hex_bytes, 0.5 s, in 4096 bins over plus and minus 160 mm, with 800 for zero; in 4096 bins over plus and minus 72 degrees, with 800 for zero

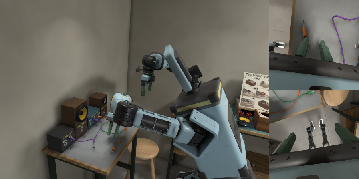R 108 470 1210, 0 100 0, 42 0 91, 110. L -94 668 979, -23 87 -44, -89 0 45, 32. Camera 742, 2 36 93, 100 -6 0

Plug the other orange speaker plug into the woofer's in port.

8008008008008008000008C968998B8C68076B4B63
